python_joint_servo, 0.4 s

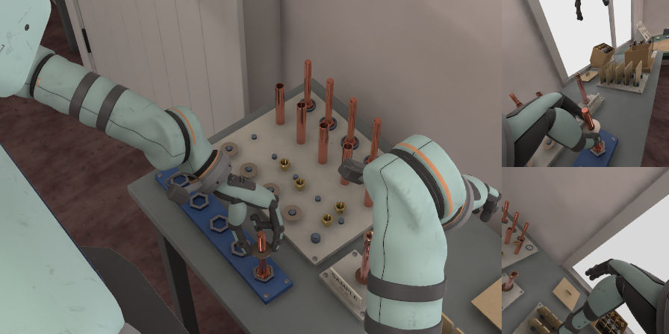R joints 31 13 -18 121 62 -142 86, 449 -130 269, 0 0 -100, 100 0 0, 81, tips 13 -10 103, 18 89 104, 3 90 105. L joints 27 52 -63 108 58 -30 44, 347 91 74, -21 -45 -86, -86 50 -5, 14, tips 14 -20 104, 13 -57 106, 5 -37 58. Torso joints 376. Base. Camera 2 -404 998, 35 52 -78, 80 -61 -4
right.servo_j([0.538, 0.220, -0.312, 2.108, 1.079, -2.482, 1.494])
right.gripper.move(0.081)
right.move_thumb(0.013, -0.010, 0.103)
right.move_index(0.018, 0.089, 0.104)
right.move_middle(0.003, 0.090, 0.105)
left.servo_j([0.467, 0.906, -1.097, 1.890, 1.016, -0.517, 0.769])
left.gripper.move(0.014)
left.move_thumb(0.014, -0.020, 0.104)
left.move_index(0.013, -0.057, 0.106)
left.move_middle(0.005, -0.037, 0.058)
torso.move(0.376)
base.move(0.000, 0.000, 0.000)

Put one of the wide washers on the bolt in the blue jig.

left.servo_j([0.466, 0.835, -1.173, 1.726, 1.021, -0.384, 0.638])
left.gripper.move(0.000)
left.move_thumb(0.014, -0.026, 0.103)
left.move_index(0.013, -0.051, 0.105)
